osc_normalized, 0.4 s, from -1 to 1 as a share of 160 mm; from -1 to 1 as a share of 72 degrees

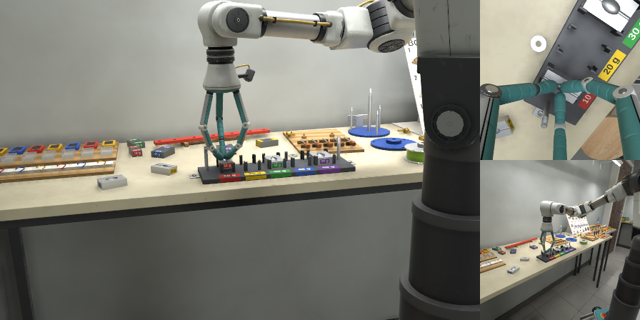R 543 -139 45, 0 0 -100, -76 65 0, 5, tips 0 -11 199, 7 4 198, -8 5 198. Base. Camera -184 696 342, 61 -75 -27, -78 -63 -3

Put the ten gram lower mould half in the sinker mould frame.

[0.002, 0.000, -0.023, 0.000, 0.000, 0.000, 0.78, 0.000, -0.009, 0.006, 0.016, 0.008, 0.004, -0.013, 0.003, 0.004, 0.000, 0.000, 0.000]
